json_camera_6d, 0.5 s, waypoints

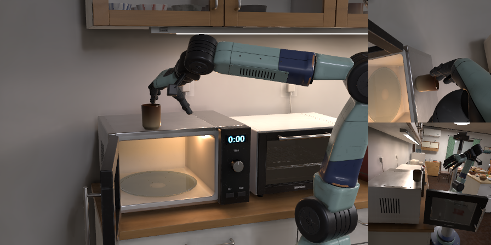R -37 -50 1216, 13 66 74, -86 -31 41, 96, tips 15 -12 123, 21 106 124, 4 106 125, -13 107 122, -28 104 102. Camera 1428, 0 -98 -18
{"arm": {"position": [-0.037, -0.050, 1.216], "rotation": [-0.500, 0.690, -0.523, -0.857, -0.306, 0.414], "gripper": 0.096, "thumb": [0.015, -0.012, 0.123], "index": [0.021, 0.106, 0.124], "middle": [0.004, 0.106, 0.125], "ring": [-0.013, 0.107, 0.122], "little": [-0.028, 0.104, 0.102]}}

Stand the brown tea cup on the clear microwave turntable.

{"arm": {"position": [-0.094, -0.057, 1.340], "rotation": [-0.251, 0.840, -0.480, -0.966, -0.190, 0.173], "gripper": 0.096, "thumb": [0.015, -0.012, 0.123], "index": [0.021, 0.106, 0.124], "middle": [0.004, 0.106, 0.125], "ring": [-0.013, 0.107, 0.122], "little": [-0.028, 0.104, 0.102]}}
